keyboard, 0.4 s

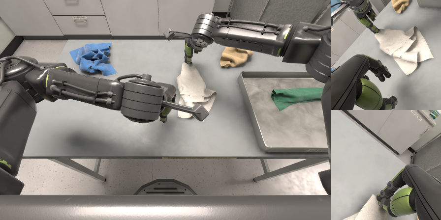R 95 457 531, -1 100 1, 0 -1 100, 0, tips 14 38 124, 23 42 122, 7 48 126, -10 43 56, -22 42 51. L 4 420 256, 1 100 0, -26 0 -97, 40, tips 15 -20 125, 24 -74 126, 6 -74 125, -10 -40 66, -22 -39 59. Base. Head 0 58. Camera 1325, 0 85 53, 100 0 0

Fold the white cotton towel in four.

R> d9 r23 s5
